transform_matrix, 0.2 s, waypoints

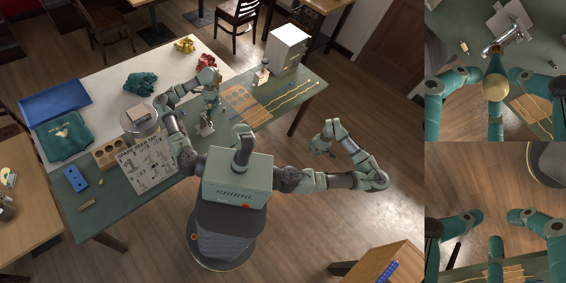R 318 -409 265, 0 0 -100, 0 100 0, 31, tips 0 -24 147, 20 12 147, -20 12 146. L 503 205 300, -2 -1 -100, 78 62 -2, 35, tips 0 25 146, 22 -12 146, -23 -13 146. Base. Camera -419 57 1385, 53 7 -85, 17 -98 3
right matrix: -1.000 0.002 -0.004 0.318 0.002 1.000 0.001 -0.409 0.004 0.001 -1.000 0.265; gripper: 0.031; thumb: 0.000 -0.024 0.147; index: 0.020 0.012 0.147; middle: -0.020 0.012 0.146
left matrix: -0.624 0.781 -0.016 0.503 0.781 0.624 -0.014 0.205 -0.001 -0.021 -1.000 0.300; gripper: 0.035; thumb: 0.000 0.025 0.146; index: 0.022 -0.012 0.146; middle: -0.023 -0.013 0.146
base: 0.000 0.000 0.000

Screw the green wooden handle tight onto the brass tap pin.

right matrix: -1.000 0.002 -0.004 0.318 0.002 1.000 0.000 -0.409 0.004 0.000 -1.000 0.265; thumb: 0.000 -0.023 0.146; index: 0.021 0.011 0.146; middle: -0.021 0.012 0.146
left matrix: -0.684 0.730 -0.007 0.503 0.730 0.684 -0.011 0.204 -0.003 -0.013 -1.000 0.300; gripper: 0.037; thumb: 0.000 0.027 0.146; index: 0.023 -0.013 0.146
